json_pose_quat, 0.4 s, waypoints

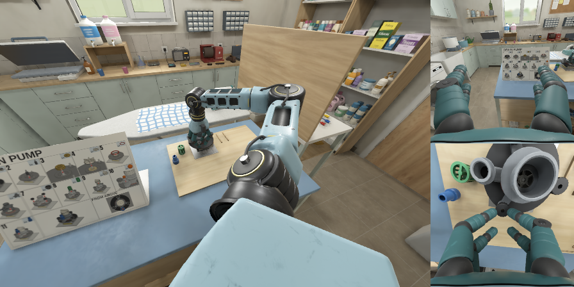R 366 -517 962, 0 0 -100, -56 -83 0, 15, tips 19 -16 131, 19 16 131, -19 17 131, -19 -16 131. L 369 362 1201, 78 -63 -7, -63 -77 -6, 112, tips 19 66 131, 19 -66 131, -19 -66 131, -19 66 131. Base. Head -65 42. Camera 86 -77 1421, 31 -67 -67, -91 -42 0
{"right": {"position": [0.366, -0.517, 0.962], "rotation": [0.001, -0.957, 0.290, -0.001], "gripper": 0.015, "thumb": [0.019, -0.016, 0.131], "index": [0.019, 0.016, 0.131], "middle": [-0.019, 0.017, 0.131], "ring": [-0.019, -0.016, 0.131]}, "left": {"position": [0.369, 0.362, 1.201], "rotation": [0.207, 0.682, -0.266, 0.649], "gripper": 0.112, "thumb": [0.019, 0.066, 0.131], "index": [0.019, -0.066, 0.131], "middle": [-0.019, -0.066, 0.131], "ring": [-0.019, 0.066, 0.131]}, "base": [0.000, 0.000, 0.000], "head": [-1.141, 0.736]}

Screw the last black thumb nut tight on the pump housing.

{"right": {"position": [0.363, -0.526, 0.961], "rotation": [0.001, -0.999, 0.049, 0.000], "gripper": 0.004, "thumb": [0.019, -0.014, 0.132], "index": [0.019, 0.014, 0.131], "middle": [-0.019, 0.014, 0.131], "ring": [-0.019, -0.014, 0.131]}, "left": {"rotation": [0.207, 0.682, -0.266, 0.650]}}
